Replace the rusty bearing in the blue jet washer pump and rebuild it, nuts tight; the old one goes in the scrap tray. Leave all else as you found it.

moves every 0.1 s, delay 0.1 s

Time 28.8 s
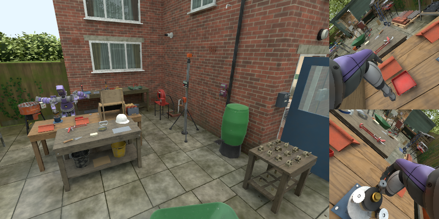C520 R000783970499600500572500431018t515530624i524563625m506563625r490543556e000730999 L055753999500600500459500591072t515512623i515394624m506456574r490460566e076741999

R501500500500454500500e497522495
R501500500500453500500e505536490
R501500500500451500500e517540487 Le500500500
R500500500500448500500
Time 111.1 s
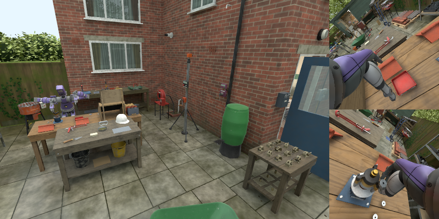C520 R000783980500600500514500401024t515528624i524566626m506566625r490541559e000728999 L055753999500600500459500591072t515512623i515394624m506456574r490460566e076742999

R499500499500554501500e552486489
R499500499500553501500
R500500500500554501500t500499500m500501500r500499503e547488497
R500500501500553501500t500501500i500498500m500499500r500499507e545480504
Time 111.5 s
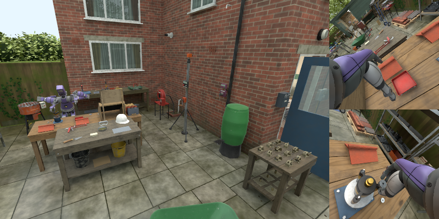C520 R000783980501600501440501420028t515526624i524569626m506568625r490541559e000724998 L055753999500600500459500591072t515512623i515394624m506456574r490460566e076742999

R500499500499553501500t500505500i500494500m500495500e542480507
R500499500500553501500e536486507
R500500500500546501500t500504500i500494500m500495500
R500499499500537501500t501503499i499497499m500499499
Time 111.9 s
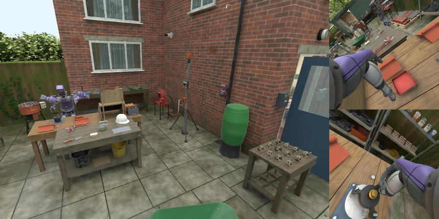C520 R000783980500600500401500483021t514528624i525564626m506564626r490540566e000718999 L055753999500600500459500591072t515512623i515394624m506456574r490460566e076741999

R500501501500530500500t502509497i498495498m500496498r500500498e517491507
R500501501500521500500t503516495i498492497m500494497r500500497e522472519
R500499500500492500500i499493498e511471519
R499499500500463500500t502512497m500496499r500500497
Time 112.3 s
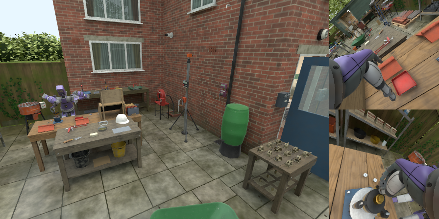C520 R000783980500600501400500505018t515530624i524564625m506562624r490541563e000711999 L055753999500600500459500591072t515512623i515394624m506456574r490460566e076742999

R498499500500450500500t501510498i499494498m500497499r500500497e473498497
R499499500500447500500t500512497i499493498m500497499e463509490
R500500499500447500500t500514496i499492498m500496498r500500497e458513490
R500499500500447499500t500516495m500495498e455515492
